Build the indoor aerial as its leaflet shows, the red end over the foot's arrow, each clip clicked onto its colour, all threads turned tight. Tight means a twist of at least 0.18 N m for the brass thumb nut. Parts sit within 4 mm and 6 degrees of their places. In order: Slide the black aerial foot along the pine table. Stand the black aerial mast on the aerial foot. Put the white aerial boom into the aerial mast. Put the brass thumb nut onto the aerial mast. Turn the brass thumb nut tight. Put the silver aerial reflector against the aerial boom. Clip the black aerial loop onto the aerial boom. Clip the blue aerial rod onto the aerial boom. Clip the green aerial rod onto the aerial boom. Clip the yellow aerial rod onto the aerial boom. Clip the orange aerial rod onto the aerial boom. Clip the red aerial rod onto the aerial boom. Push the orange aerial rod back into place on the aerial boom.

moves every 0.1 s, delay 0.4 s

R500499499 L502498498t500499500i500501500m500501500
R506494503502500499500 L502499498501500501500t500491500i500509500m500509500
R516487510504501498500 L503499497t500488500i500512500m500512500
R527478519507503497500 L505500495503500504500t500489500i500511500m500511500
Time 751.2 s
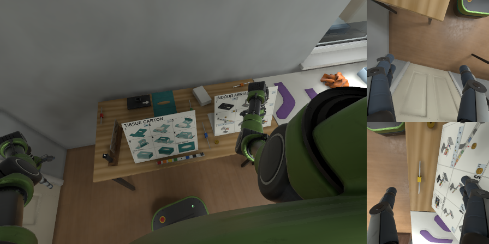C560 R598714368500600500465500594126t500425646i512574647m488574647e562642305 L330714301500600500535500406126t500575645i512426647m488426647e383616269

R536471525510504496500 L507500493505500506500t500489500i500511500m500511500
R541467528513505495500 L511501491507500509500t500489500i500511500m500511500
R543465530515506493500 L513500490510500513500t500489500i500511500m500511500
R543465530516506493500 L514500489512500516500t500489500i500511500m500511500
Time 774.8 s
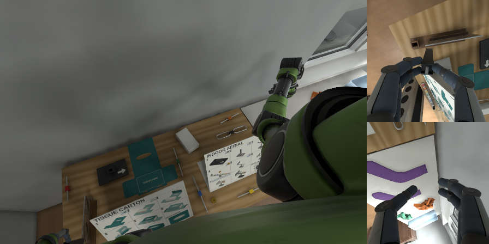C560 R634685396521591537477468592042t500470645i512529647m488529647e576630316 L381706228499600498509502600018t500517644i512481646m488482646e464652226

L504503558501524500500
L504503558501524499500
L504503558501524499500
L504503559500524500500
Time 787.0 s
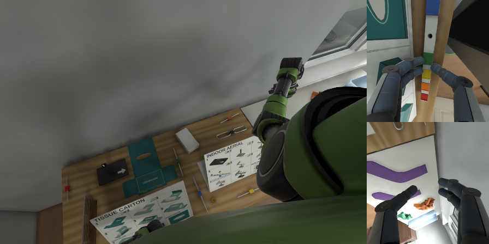C560 R634685396520591537477468592042t500470645i512529647m488529647e576631316 L474759226495599513533514407013t500514643i512484646m488484645e409648208

hold
hold
hold
hold
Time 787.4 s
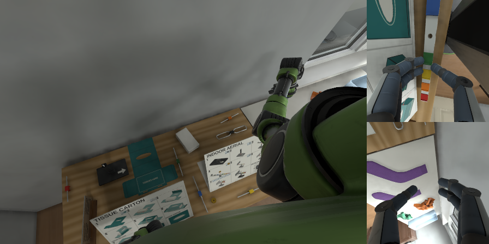C560 R634685396521591537477468592042t500470645i512529647m488529647e576631316 L474756225495599513533514407013t500514643i512484646m488484645e407647207

L500500499
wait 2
B499497500
B493488500
B484475500
L503500499 B476463501
B471455501
B468450500
B467450500
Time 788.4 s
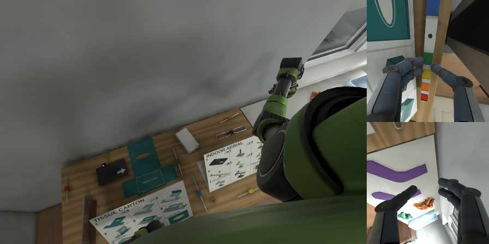C560 R635684396521591536477468592042t500470645i512529647m488529647e578631316 L475756225495599513533514407013t500514643i512484646m488484645e409647207

B470455500
B476463501
B483473501
B491486500
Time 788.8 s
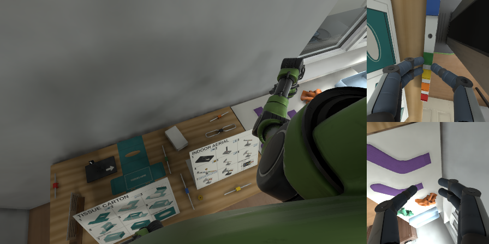C560 R636684395521591537477468592042t500470645i512529647m488529647e581631315 L475756225495599513533514407013t500514643i512484646m488484645e412648207

hold
L497500500500500499500
L498500500
hold
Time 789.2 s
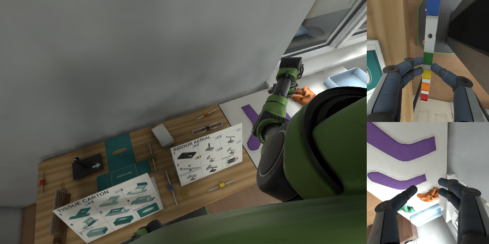C560 R632685396520591537477468592042t500470645i512529647m488529647e573631317 L472756226494599513533514407012t500514643i512484646m488484645e404647208

hold
hold
hold
hold
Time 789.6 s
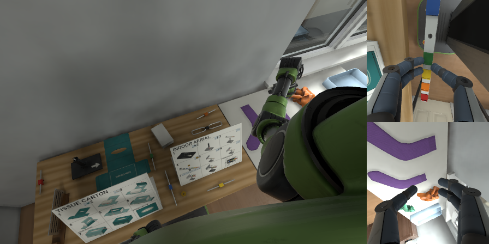C560 R634684396521591537477468592042t500470645i512529647m488529647e577631316 L474756225495599513533514407012t500514643i512484646m488484645e407647207

hold
hold
hold
Lt500485494i500515494
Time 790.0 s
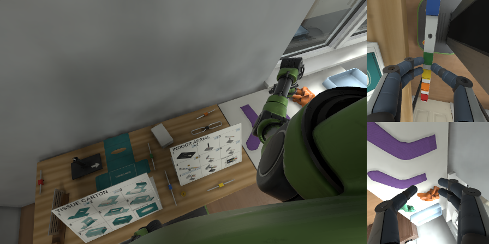C560 R634685396520591537477468592042t500470645i512529647m488529647e576631316 L474756225495599513533514407012t500514643i512484646m488484645e406647208

hold
L498492503501496500500
L495481510503491500500
L492466520505484500500
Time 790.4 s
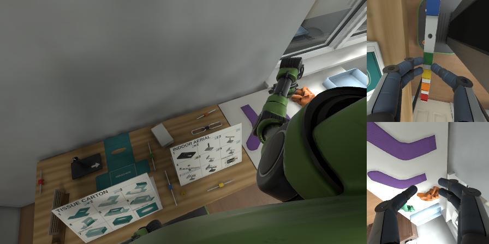C560 R634684396521591537477468592042t500470645i512529647m488529647e577631316 L474756225495599513533514407012t500514643i512484646m488484645e407647207

L490455528507477499500
L490446534508473499500
L490442536508471500500t500486494i500509497m500513495
L490441537508472500500i500504499m500515494
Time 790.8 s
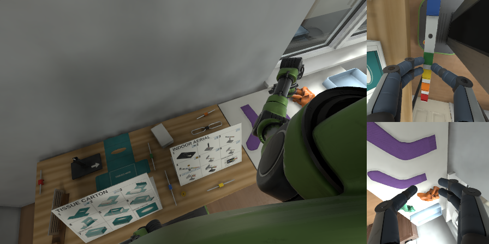C560 R634685396520591537477468592042t500470645i512529647m488529647e576630316 L474754227495599514536515408013t500514644i512485646m488485645e405647206

L490441537508472500500
L489441537507472500500
R499499499 L487441537506472501500
L485442537505472501500t500492497i500506499m500508498
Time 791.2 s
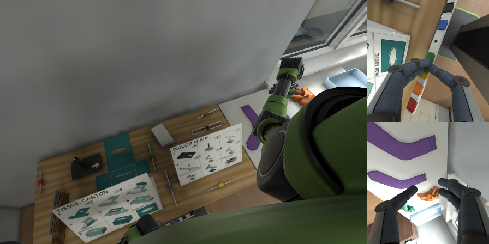C560 R634684396521591537477468592042t500470645i512529647m488529647e577631316 L471737237491598519560520423000t500506641i512497641m488485646e404642193

L483443537505472500500t500511506i500492505m500493504
L485454531504476500500
L490472519i500493503
hold
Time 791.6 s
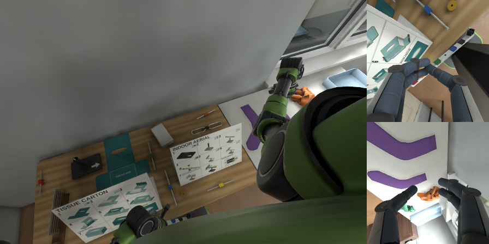C560 R634685396520591537477468592042t500470645i512529647m488529647e576630316 L468720248486596522579524444000t500502640i512496642m488495642e409640182

hold
L499499499
hold
hold
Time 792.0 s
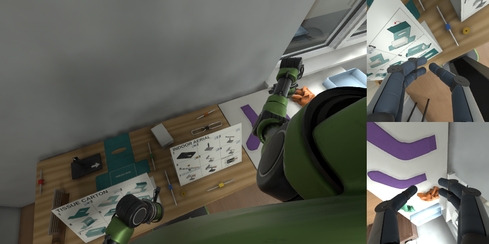C560 R634685396520591537477468592042t500470645i512529647m488529647e576631316 L463702261479595521592526472005t500512645i512489646m488490646e418641178

B499500500
B493500500
B484500500
B475500500
